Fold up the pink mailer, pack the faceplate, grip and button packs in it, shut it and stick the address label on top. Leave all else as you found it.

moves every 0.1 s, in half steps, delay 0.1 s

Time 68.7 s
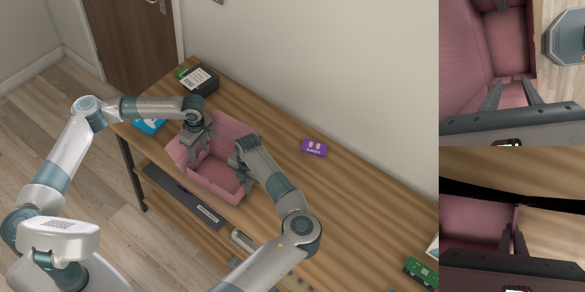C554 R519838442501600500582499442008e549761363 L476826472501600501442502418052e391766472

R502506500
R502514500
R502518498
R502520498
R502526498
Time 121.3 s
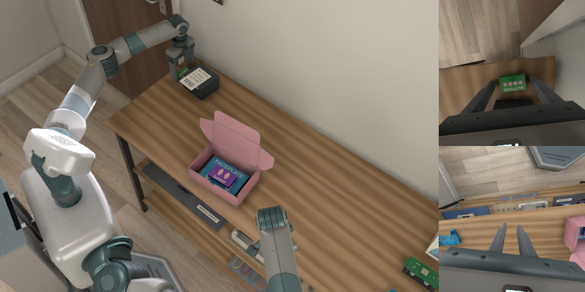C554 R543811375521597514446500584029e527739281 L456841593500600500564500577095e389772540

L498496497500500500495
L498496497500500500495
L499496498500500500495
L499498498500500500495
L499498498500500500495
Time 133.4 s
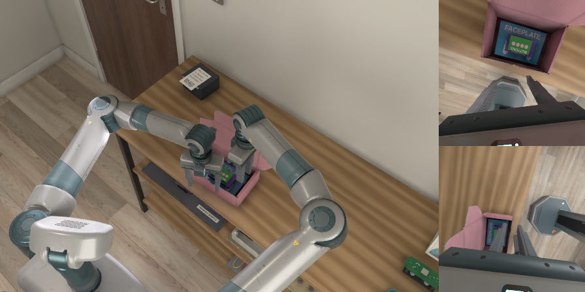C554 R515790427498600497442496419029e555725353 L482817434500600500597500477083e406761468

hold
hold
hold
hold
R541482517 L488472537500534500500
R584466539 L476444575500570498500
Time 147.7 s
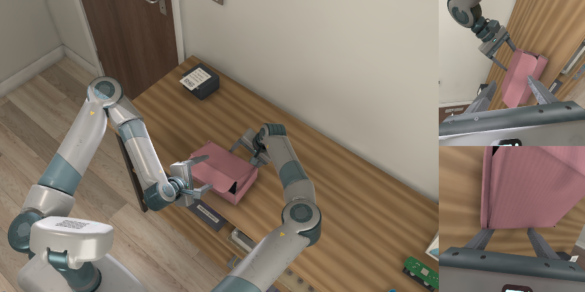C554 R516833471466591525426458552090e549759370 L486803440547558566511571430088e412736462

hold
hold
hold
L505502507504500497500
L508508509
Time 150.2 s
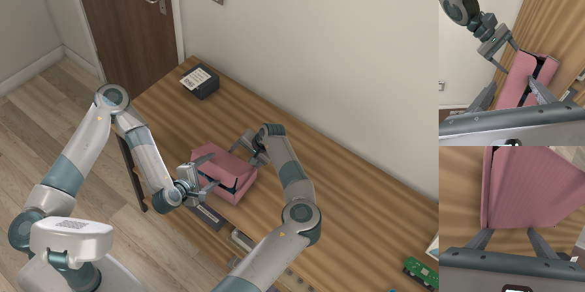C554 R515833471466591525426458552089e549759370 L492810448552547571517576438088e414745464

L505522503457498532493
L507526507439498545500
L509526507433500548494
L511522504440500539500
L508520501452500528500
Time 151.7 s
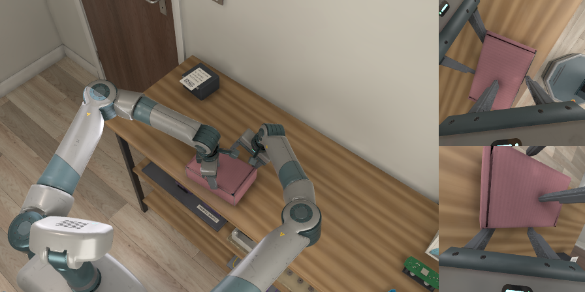C554 R514833471466591525426458552089e549759370 L492824447509599512491513401076e407743466

hold
L499506494
L497496492
L492494491
L490496488500500500513
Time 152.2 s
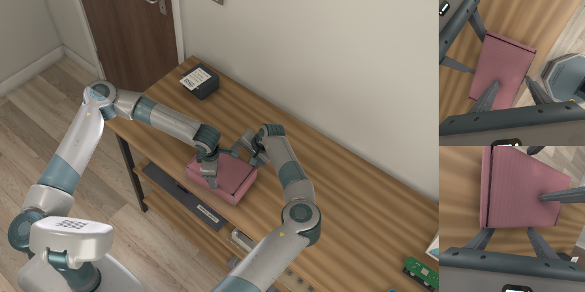C554 R515833471466591525426458552089e549759370 L492824447508599512491512401076e407743466

L490502488
L493508493
L495512497
L498514498
L498512498
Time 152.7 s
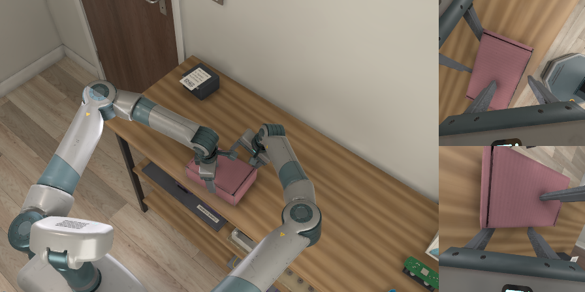C554 R515833471466591525426458552089e549759370 L491825446509599512491512401089e406743466

L498508498
hold
hold
hold
R500492498e493494507 L498494498e504496499
R500478498e495480507 L498482498e504482499
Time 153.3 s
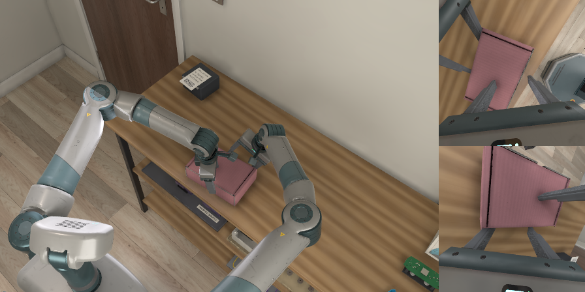C554 R515833471466591525426458552089e549759370 L491826446509599512491513401089e406744466

R500460498e495464505 L498464498e504466499
R497442496e495452505 L500444498e502452500
R497432496e495446505 L500432498e502446500
R498430498e495444505 L500430498e502444500
R500432498e495444507 L498434498e502442500
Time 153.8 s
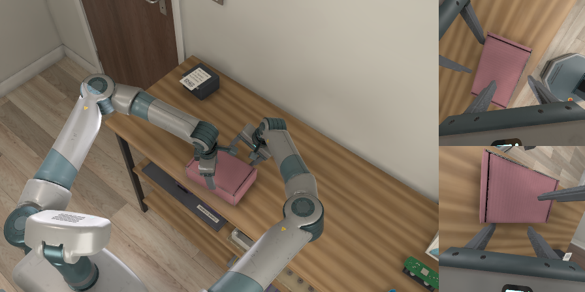C554 R515824471466591525426458552089e549751370 L491817446508599511491512401089e406737466

R500438498e493446507 L498438498e502444500
R500444498e495452507 L498444498e504450499
R498444498e495452507 L500444498e504450499
R498442498e495452507 L500444498e504450499
R497446496e495452507 L500446498e504450499
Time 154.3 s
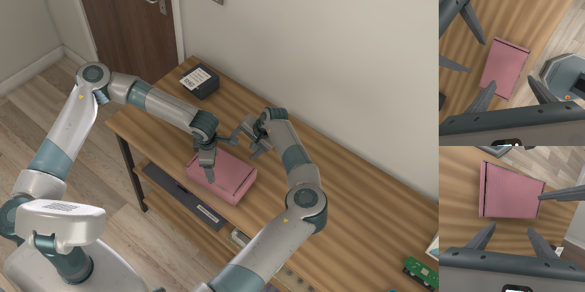C554 R515811471466591525426458552089e549737370 L491804446508599511491512401089e406723466

R497446496e495454507 L498446498e504452499
R499448496e495456507 L498448498e504454499
R500452498e495460507 L500452498e504458499
R500466498e493468507 L500466498e504466501
hold
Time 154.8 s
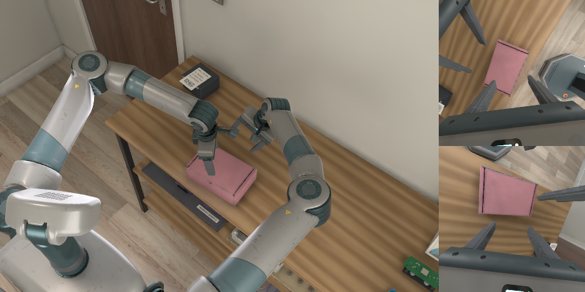C554 R515802471466591525426458552089e549729370 L491795446508599511491512401089e406715466

hold
hold
hold
hold
R487512504496502474493 L493506552511508494493
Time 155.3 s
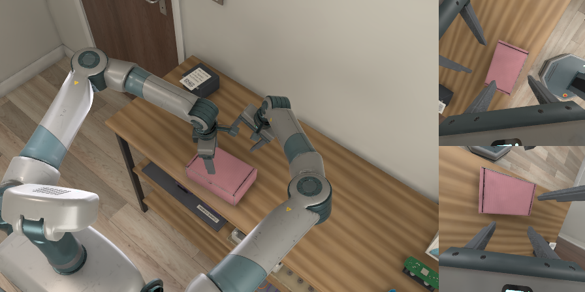C554 R515801471466591524426458552089e549726370 L491794446508599511491512401089e406712466

R474528513489504449500 L488516608522514488500
R463538520486506427493 L483524653530520483493
R463536522485508423500 L480526670533522480500e419526522
R474524516490506441493 L481526676535522478493
L483524673535522478500
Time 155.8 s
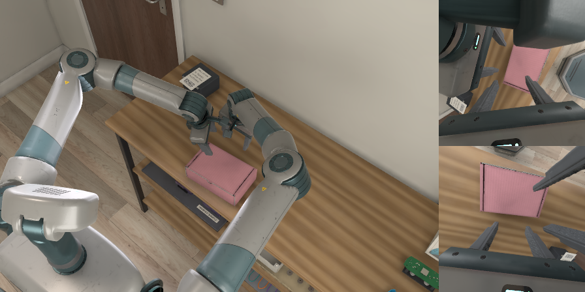C554 R509807474501598517418491557069e536718381 L489798469519595525482528406069e396715469

R500500500500502486493 L486524671537522480493
L487524673537522480500
R497500492506496497493 L480526684535520480493e428550508
R500496498 L473530677531522479500e432552505
R500496500506496499493 L461524667538524475493
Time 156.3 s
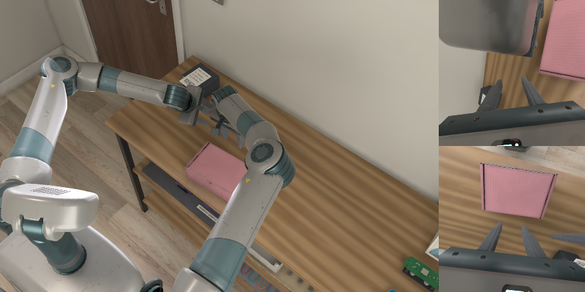C554 R509808475512598514419501559055e526716387 L486804504538582543474554420055e380723472

L446522657544528472500
R502498498502498502493 L425524645550530471493
L410522629552532469500
R499498496500500500493 L407520599548532472493
L413516574542528475500
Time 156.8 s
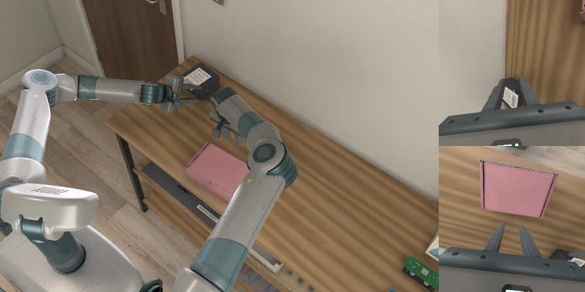C554 R509808475511598516418500558034e528715386 L474809535561557555474580445034e360737471

R499496496500500500496 L420512556539524477496
L427512549535522480500
L431512546533520482500
L433516546532520482500
L431518546532518482500
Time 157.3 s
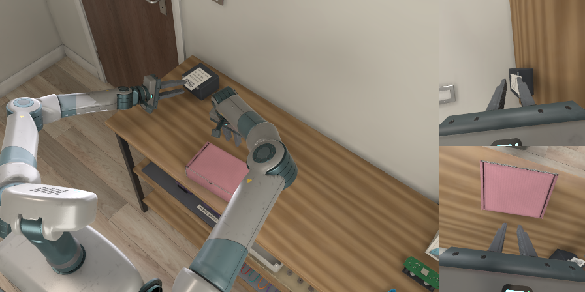C554 R509808475511598516418500558030e528715386 L460811547577533554480594472030e343758463

L445532544528516483500
L472554539520510488500
L497558529513506492500
L507542515
hold
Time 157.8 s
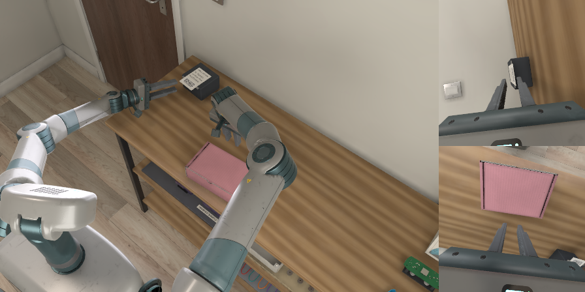C554 R508808475511598516418500558030e528715386 L452820556584518550486598488030e346780456

hold
hold
hold
hold
hold
hold
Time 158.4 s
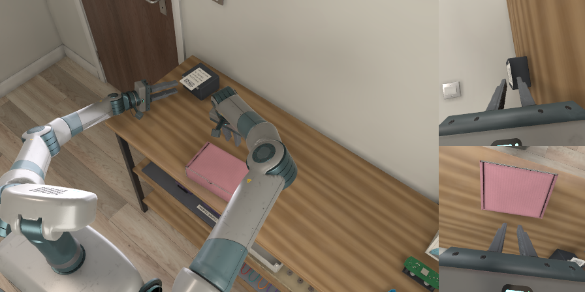C554 R509808475511598516418500558030e527715387 L453822556584517551487598488030e349783455

L503494495
L505494495
hold
hold
hold
hold
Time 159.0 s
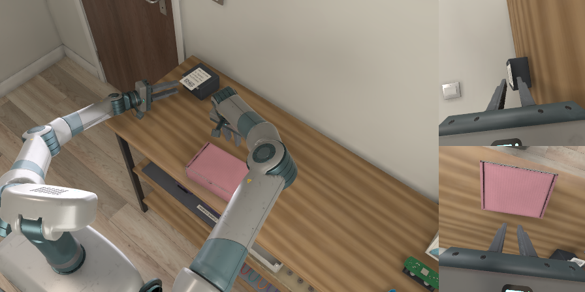C554 R509808475511598516418500558030e527715386 L453821556584517551487598488030e349783455

L517500507
L538504518
L553506526
L557508527
L542504519
hold
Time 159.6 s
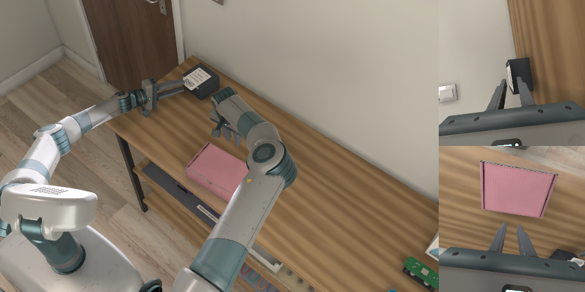C554 R509808475511598516418500558030e527715386 L460823560585517551487599488030e360783457

hold
hold
hold
L502498498500500500495
hold
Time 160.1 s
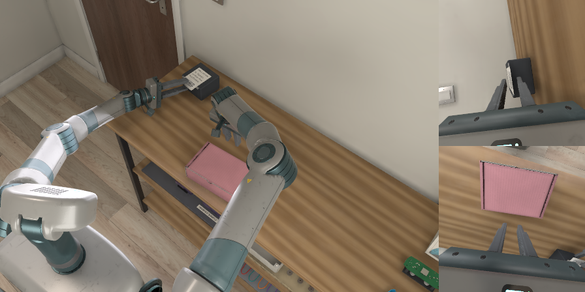C554 R508808475511598516418500558030e527715387 L463823561584517551487598488030e364783458

L501496496500500500495
hold
L499496496500500500495
L499496496
L499496496500500500495
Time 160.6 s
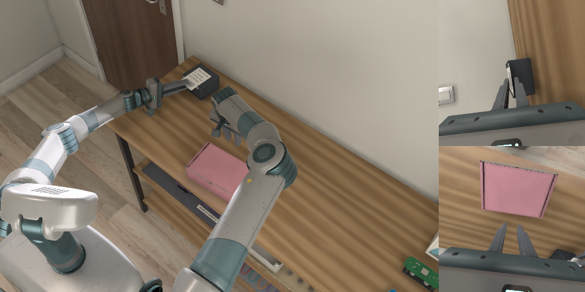C554 R509808475511598516418500558030e527715386 L463823561584517551487598488015e364783458

hold
L499496496500500500497
hold
L499498496500500500497
hold
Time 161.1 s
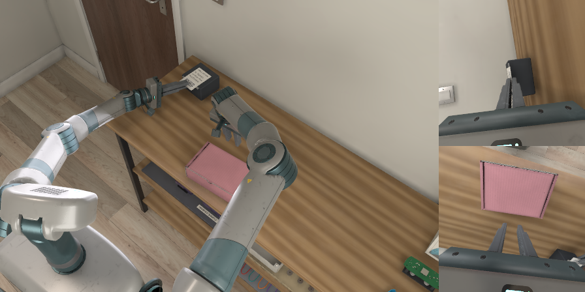C554 R509808475511598516418500558030e527715386 L463823561585517551487598488004e364783458

L497502496
L495490495
L490474491500500502500
L484452487506500497500
L479438483509500492500
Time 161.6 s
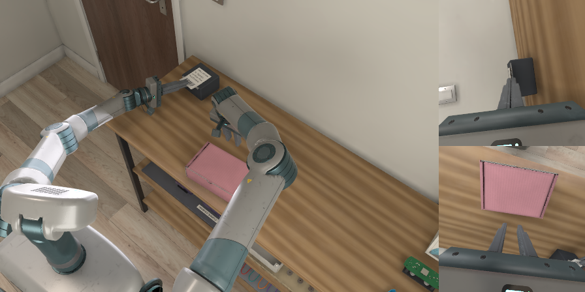C554 R509808475511598516418500558030e527715387 L463821562585516551488599488000e363782458

L483432485510500490500
L490444490509500490500
hold
R502500498
hold
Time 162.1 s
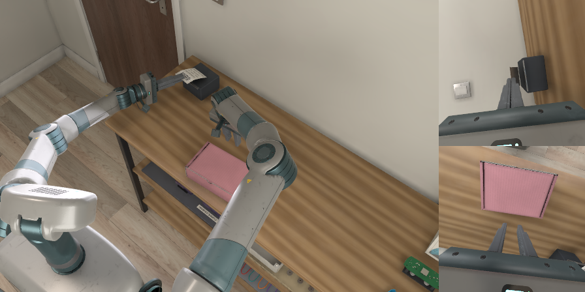C554 R508808475511598516418500558030e527715386 L460811559585509552493600494000e355782456

hold
hold
hold
L513494455500498500500
L526492412500496500500
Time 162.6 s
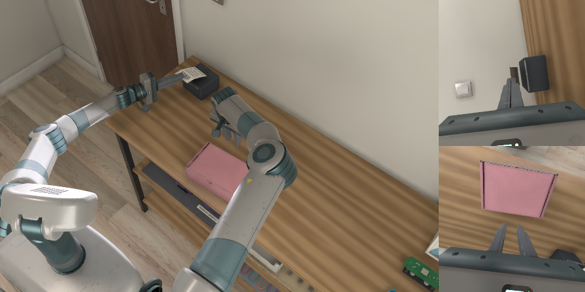C554 R509808475511598516418500558030e527715386 L460810560585509552494600494000e355783456

L535492372500494500500
L538488354502492500500
L542490343502492500500
L544490340502492500500
L544492340500492500500
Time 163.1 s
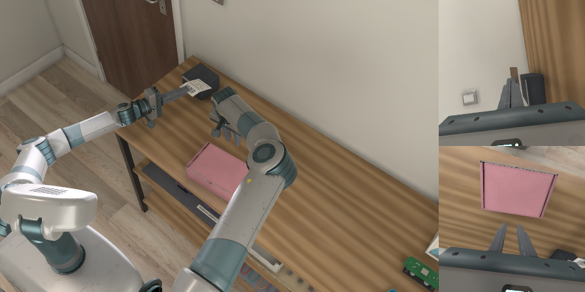C554 R509808475511598516418500558030e528715386 L466810537583509555493600494000e344791447

L544492340500492498500e498576429
L544494340500494498500e510580425
L542496341502494498500e519582422
L544498340502494500500e529580420
L544498340502492500500e537580417
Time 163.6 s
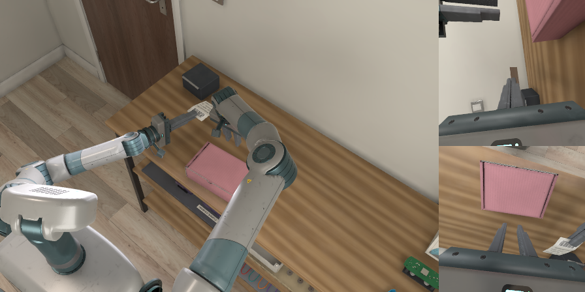C554 R509808475511598516418500558030e527715387 L475809506580509560494600493000e342806433

L542500343500492500500e544578411
L541502347500492498500e549574408
L540504351500492498500e554570402
L540504353e558568397
L540506355500494500500e561564390
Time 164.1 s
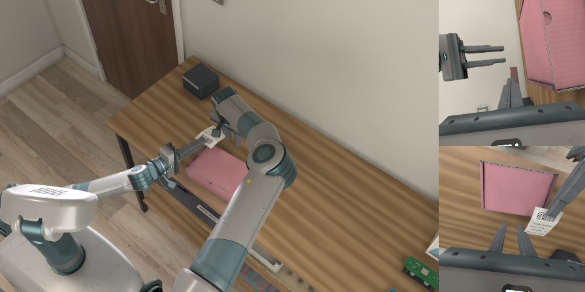C554 R509808475511598516418500558030e527715387 L483810475576509564494600493000e350821416

L541506357500494500500e562558384
L530504387500494500500e549542406
L519502430e531524442
Le514510477
hold
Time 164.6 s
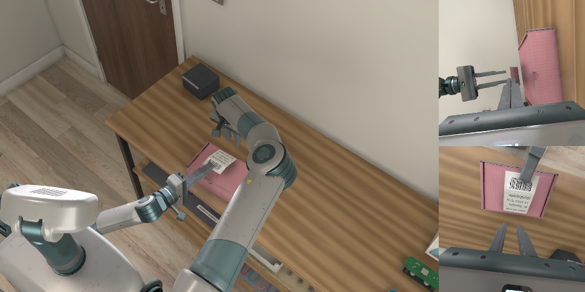C554 R509808475511598516418500558030e527716387 L490811450574509567495600493000e360832395

hold
hold
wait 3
L500500498
hold
hold
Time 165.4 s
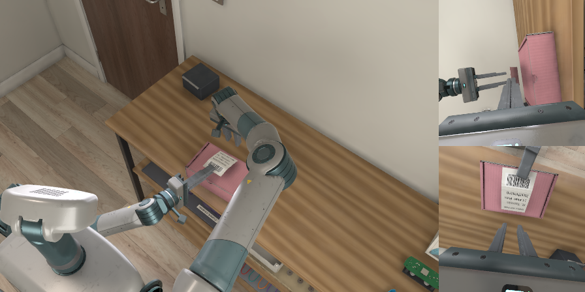C554 R509808475511598516418500558030e527716387 L490811449574509567495600493000e360832395

hold
R496504490496500503500 L502516498498498502500
R491510481491498508500 L502534498496498503500
R481522469484498513500 L502544498
R473534458478500516500 L502542498
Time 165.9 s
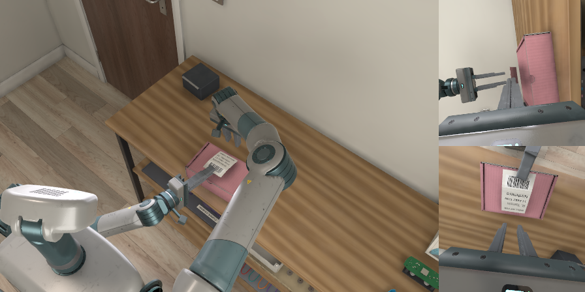C554 R508809474510598514418500557030e527716387 L491814449573510567494599492000e361832393

R472548456478500516500 L499534496
R473558460480500514500 L499522496
R481562471 L500514498
R488558480
R494546489
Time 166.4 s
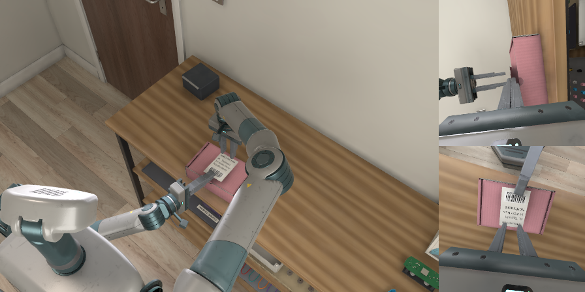C554 R503818467500600501418500557030e527725388 L491821449573511568494599491000e360833390

R497532492
R499518496
L500498498500500500510
L500498498500500500508
L497498496
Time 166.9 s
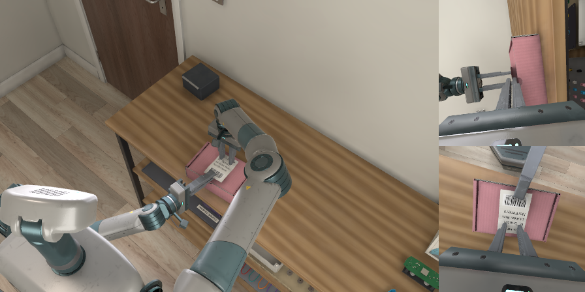C554 R502824466500600500418500557029e526729388 L491821449573511567494599491010e360833390

L487496486
L473494472
L458490458
R500504498 L446486456500500500513
R497494494 L428478484
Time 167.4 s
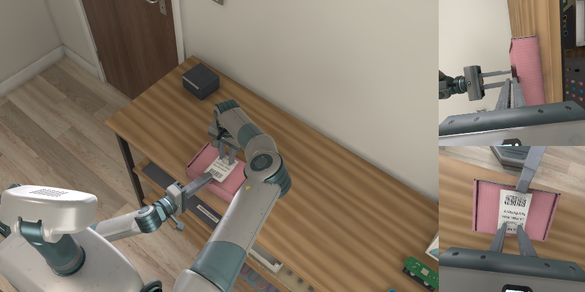C554 R502824466500600500418500557029e526729388 L487820446573511567493599491007e356833388

R494486489 L410472519500500500513
R483484474 L401462561e400452568
R475488462 L407456585
R478502463 L433462570
R485516474
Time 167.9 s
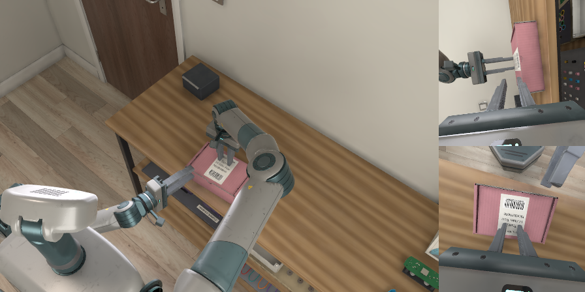C554 R500823463500600500418500557030e528726387 L470815451573511567493599490030e339827393

R493518485
R497510492
R497494492 L500498500
R492486487
R483484472
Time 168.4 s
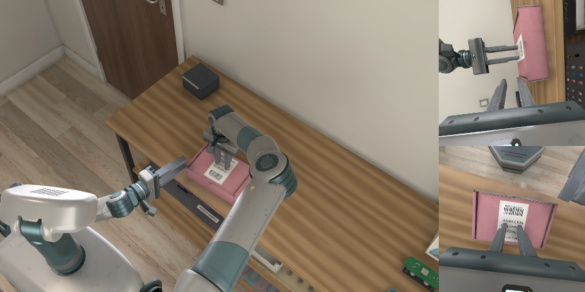C554 R499825460500600500418500557029e529726386 L466812456573511567493599491030e335823398

R475488462
R478502463e506488497
R485516474
R492516487
R497510492
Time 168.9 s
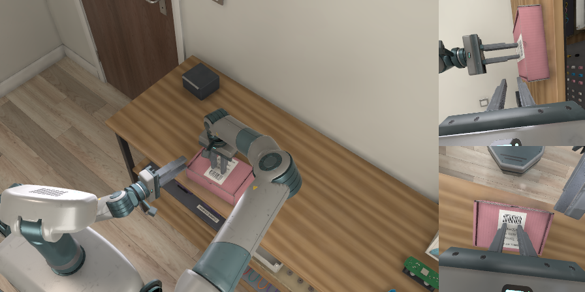C554 R495824455500600500418500557030e531723385 L466812456573511567494599491030e335823398

R497494492 L500498498
R492484487
R483482472
R475486462
R478504463
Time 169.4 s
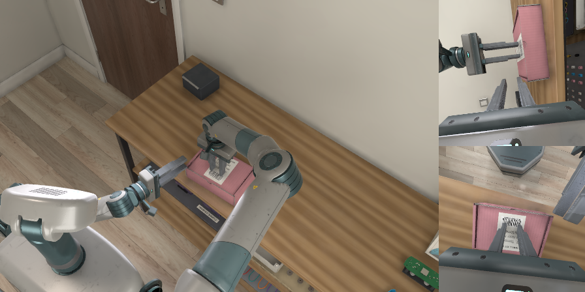C554 R493824453500600500418500557030e532721385 L466812456573511567494599491030e335823398

R485516474
R494518487
hold
hold
hold
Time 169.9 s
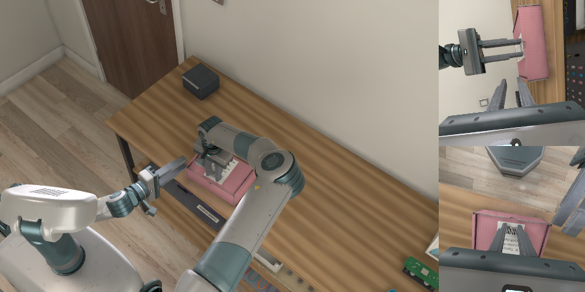C554 R491825449500600500418500557030e533721384 L466812456573511567493599491030e335823398

R503462491500500500503 L473480511500500500525
R511422482498500500518 L447460523500500500540
R532396462 L426442533500500500540
R552398438500500500516 L424438533502500500512
R569412419 L445452523
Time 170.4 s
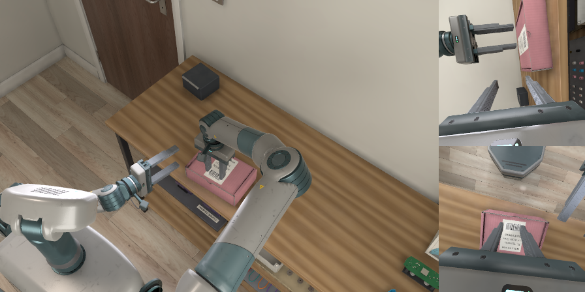C554 R493814445500600500418500557061e535715381 L458807460573511567494599490080e328819402

R580422411500500502516 L469472511
R584426409e575444406
R581432413e566448408
R558450435
L500498498
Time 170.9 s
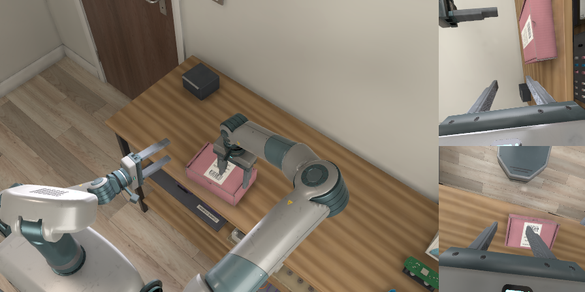C554 R509799429500600501418499557080e551702363 L452802463573511567493599491080e321813406

R511488484
hold
hold
hold
hold
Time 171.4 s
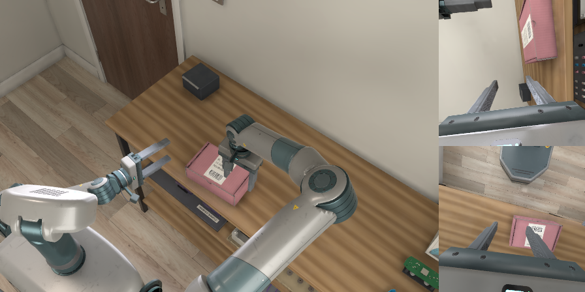C554 R511797426500600500418500557080e554699358 L452802463573511568494599491080e321813406

hold
hold
hold
hold
hold
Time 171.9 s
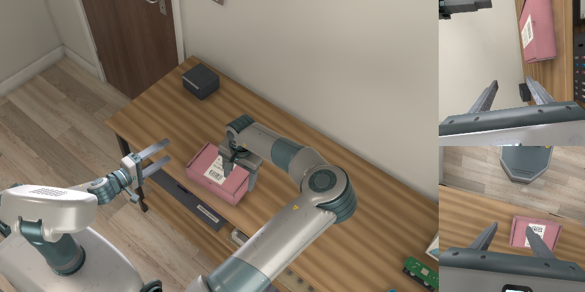C554 R511797426500600500418500557080e554699358 L452802463573511567494599491080e321813406

hold
hold
hold
hold
hold
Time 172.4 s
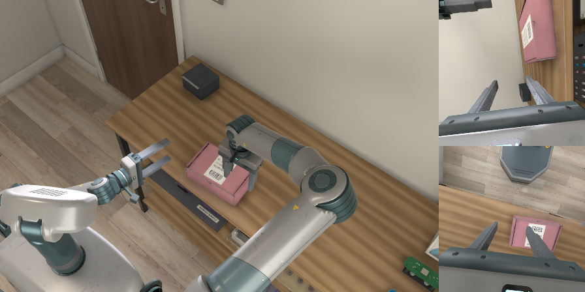C554 R511797426500600500418500557080e554699358 L452802463573511567494599491080e321813406

done
